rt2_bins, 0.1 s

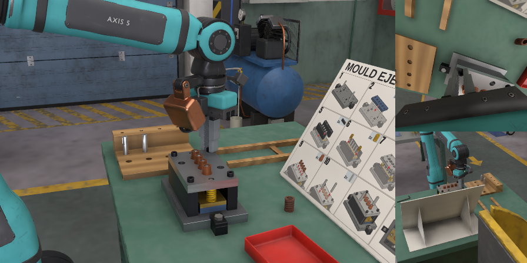R 424 62 99, 0 0 -100, 55 -84 0, 12. Camera 171 -744 431, 26 91 -34, 96 -27 -1

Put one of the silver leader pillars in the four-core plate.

0 128 128 128 128 128 128 255
